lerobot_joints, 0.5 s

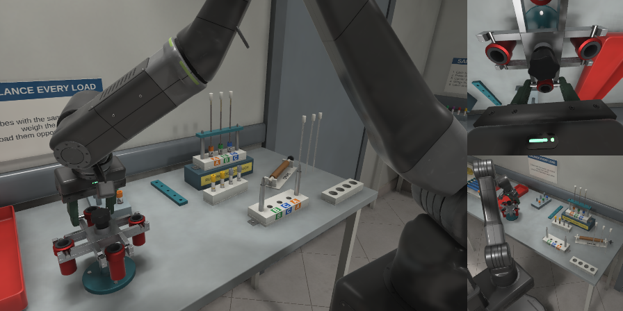R joints -57 51 74 -20 43 59, 502 473 113, 32 7 -94, -20 98 1, 57. Torso joints 456. Camera -81 495 443, 80 -49 -36, -51 -86 3
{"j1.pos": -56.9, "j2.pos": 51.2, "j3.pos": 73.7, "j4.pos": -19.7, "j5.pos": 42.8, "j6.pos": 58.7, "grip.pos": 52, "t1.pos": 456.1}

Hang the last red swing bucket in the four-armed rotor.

{"j1.pos": -56.9, "j2.pos": 52.2, "j3.pos": 74.2, "j4.pos": -20.3, "j5.pos": 41.5, "j6.pos": 59.5, "grip.pos": 43, "t1.pos": 456.1}
